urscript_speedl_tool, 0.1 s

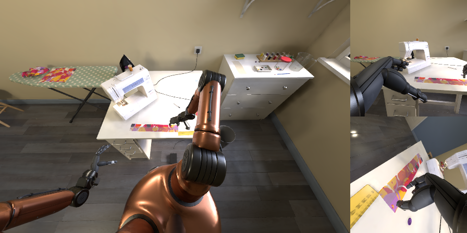R -8 803 471, -1 99 14, -100 -1 2, 25, tips 12 13 104, 12 66 105, 5 36 62, -9 34 56. L -357 660 202, 59 54 60, 48 37 -80, 81, tips 13 10 103, 18 -89 104, 3 -89 105, -11 -90 102. Camera 841, 0 82 57, 100 0 0

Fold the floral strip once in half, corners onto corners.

speedl(in_tool([0.008, -0.009, 0.013, 0.02, 0.01, 0.08]), a=5) # right
rq_move(176) # right
set_thumb([0.000, 0.000, 0.000]) # right
set_index([0.000, 0.000, 0.000]) # right
set_middle([0.000, 0.000, 0.000]) # right
set_ring([0.000, 0.000, 0.000]) # right
speedl(in_tool([0.000, 0.000, 0.000, 0.00, 0.00, 0.00]), a=5) # left
rq_move(0) # left
set_thumb([0.000, 0.000, 0.000]) # left
set_index([0.000, 0.000, 0.000]) # left
set_middle([0.000, 0.000, 0.000]) # left
set_ring([0.000, 0.000, 0.000]) # left
